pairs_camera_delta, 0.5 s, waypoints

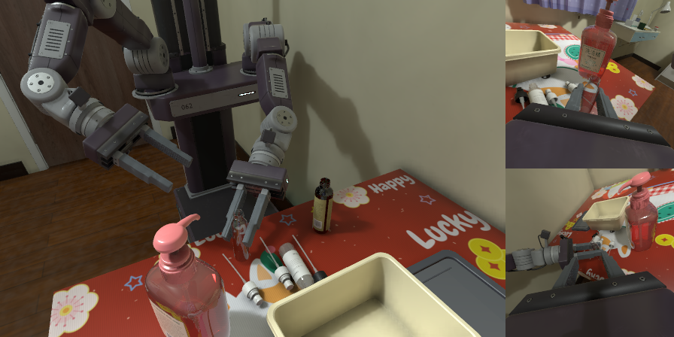R -138 6 544, 85 53 3, -42 70 -58, 52. L -27 122 551, -32 83 -45, -92 -17 34, 30. Camera 1147, -6 -83 -55

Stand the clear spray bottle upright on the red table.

R: position x=+0 y=+0 z=+0 | L: position x=+0 y=+1 z=+1 rotation rx=+0.0 ry=-0.1 rz=+0.1 grip=-4
